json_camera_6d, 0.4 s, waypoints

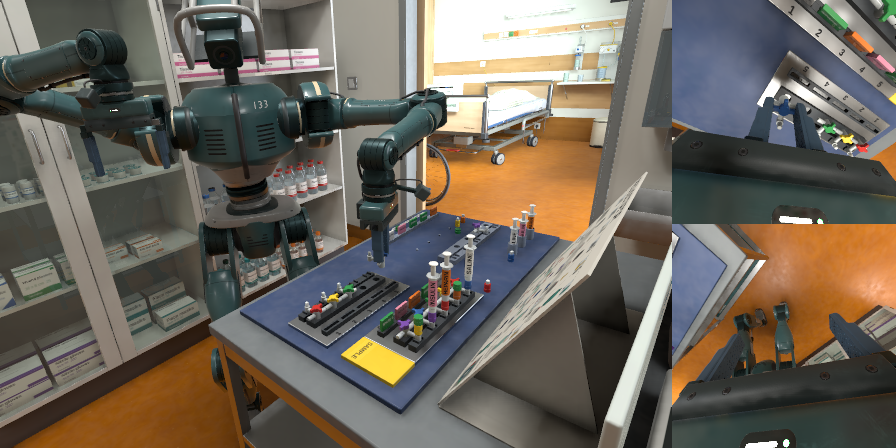R -393 -113 768, 7 93 37, -97 15 -19, 110. L 95 60 835, 7 93 37, -40 37 -84, 27. Base. Camera 465, -7 -93 -37
{"right": {"position": [-0.393, -0.113, 0.768], "rotation": [0.230, 0.346, -0.909, -0.971, 0.149, -0.189], "gripper": 0.110}, "left": {"position": [0.095, 0.060, 0.835], "rotation": [0.913, 0.089, -0.398, -0.401, 0.368, -0.839], "gripper": 0.027}, "base": [0.000, 0.000, 0.000]}

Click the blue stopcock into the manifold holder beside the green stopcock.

{"right": {"position": [-0.393, -0.112, 0.768], "rotation": [0.231, 0.346, -0.909, -0.971, 0.149, -0.189], "gripper": 0.110}, "left": {"position": [0.056, 0.085, 0.811], "rotation": [0.732, 0.204, -0.650, -0.677, 0.315, -0.665], "gripper": 0.000}, "base": [0.000, 0.000, 0.000]}
